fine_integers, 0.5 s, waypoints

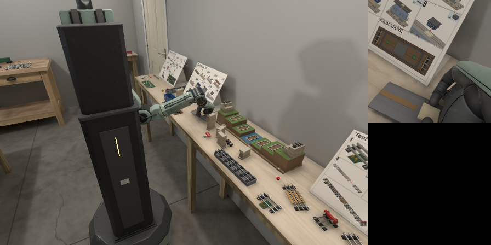R 52 -602 22, 30 7 -95, 21 -98 -1, 12, tips 23 34 129, 24 77 131, 8 53 78, -13 50 70. Base. Camera -1053 45 692, 79 -36 -50, -42 -91 -1
5186,-60218,2158,-30469,-3278,-4807,1203,2292,3352,12923,2371,7670,13089,799,5260,7780,-1330,4957,6994,0,0,0

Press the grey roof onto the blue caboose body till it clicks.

9335,-58113,9232,-30633,-2754,-4810,0,2360,4413,12443,2563,6483,12545,798,5358,7618,-1332,5227,6732,15,0,-4
